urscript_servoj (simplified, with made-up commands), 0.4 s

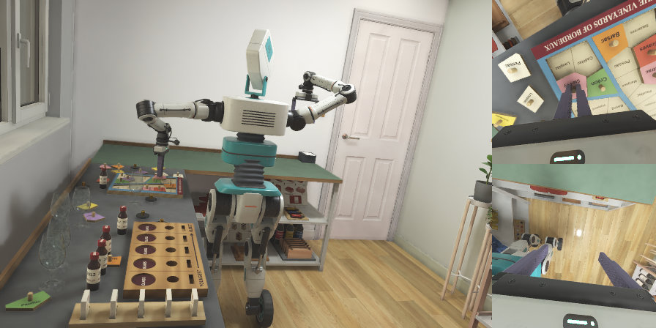R joints 17 124 12 115 -47 101 -152, 282 -373 423, 0 0 -100, 0 -100 0, 128. L joints 95 112 -124 130 -112 69 95, 213 446 47, 0 0 -100, -95 31 0, 11. Torso joints 375. Base. Camera -1830 495 614, 94 -25 -22, -22 -97 13
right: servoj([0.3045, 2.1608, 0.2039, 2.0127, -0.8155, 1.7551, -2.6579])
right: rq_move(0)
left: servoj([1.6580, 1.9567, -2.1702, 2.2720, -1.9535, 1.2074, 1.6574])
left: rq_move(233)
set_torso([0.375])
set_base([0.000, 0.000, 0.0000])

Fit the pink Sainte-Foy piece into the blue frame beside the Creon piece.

left: servoj([1.6554, 1.9505, -2.1760, 2.2409, -1.9398, 1.1870, 1.6391])
left: rq_move(255)
